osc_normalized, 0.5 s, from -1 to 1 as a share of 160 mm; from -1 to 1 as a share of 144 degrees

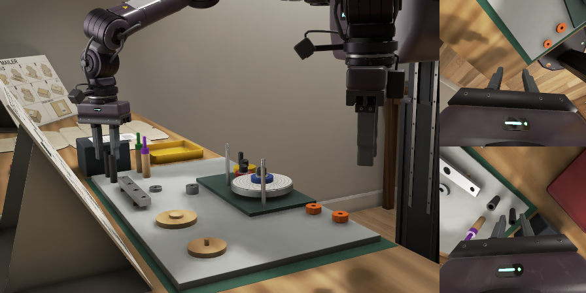R 631 -262 65, 0 0 -100, 71 -70 0, 30. L 393 341 164, 0 0 -100, -70 -71 0, 42. Base. Camera 862 902 342, -39 -89 -23, -91 41 -3

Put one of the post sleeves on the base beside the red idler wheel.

[0.000, 0.000, 0.000, 0.000, 0.000, 0.000, 1.00, 0.000, 0.000, 0.000, 0.000, 0.000, 0.000, 0.24, 0.000, 0.000, 0.000]
